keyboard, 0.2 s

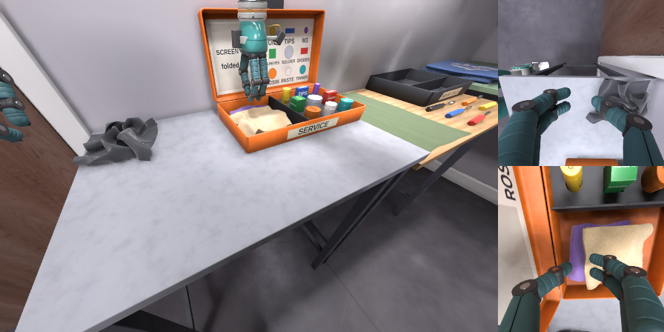R 6 153 467, 0 100 1, 45 1 -90, 25, tips 0 -22 145, 12 20 147, -12 20 147. L -313 103 195, 0 100 0, -41 0 91, 30, tips 0 24 145, 12 -23 146, -12 -23 147. Base. Head -25 42. Camera 228, 0 67 74, 100 0 0

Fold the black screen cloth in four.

R> a1 r26 s7
